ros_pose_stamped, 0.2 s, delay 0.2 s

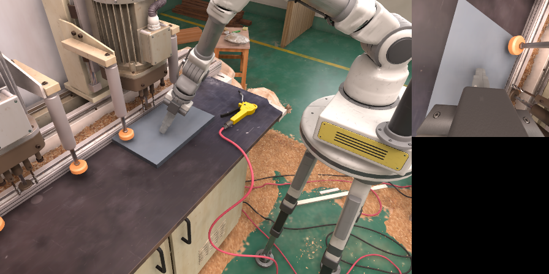R 530 269 34, 35 28 -89, 87 25 42, 0. Camera -55 821 689, 45 -60 -66, -80 -60 0
pose: {position: {x: 0.5297, y: 0.2693, z: 0.0340}, orientation: {x: 0.570, y: 0.788, z: 0.225, w: 0.061}}
gripper: {position: 0.0000}

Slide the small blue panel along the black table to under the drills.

pose: {position: {x: 0.5208, y: 0.2649, z: 0.0646}, orientation: {x: 0.569, y: 0.788, z: 0.223, w: 0.066}}
gripper: {position: 0.0320}
